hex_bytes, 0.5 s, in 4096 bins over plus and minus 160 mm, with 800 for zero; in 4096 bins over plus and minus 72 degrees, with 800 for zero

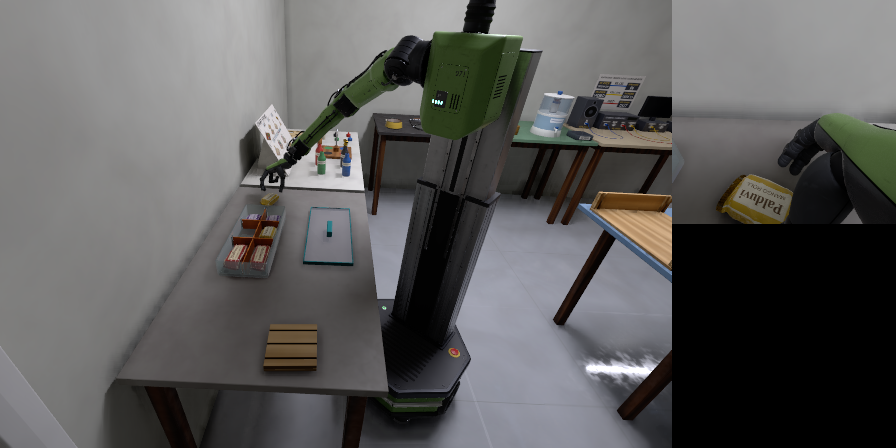R -248 624 1280, -8 86 -50, -96 7 27, 65, tips 15 6 124, 24 87 126, 6 87 126, -10 40 66. Base. Camera 1433, 2 53 85, 100 -5 0

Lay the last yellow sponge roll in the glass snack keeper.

71182298A7697F783F519800800800800800800800800800800800800800800800
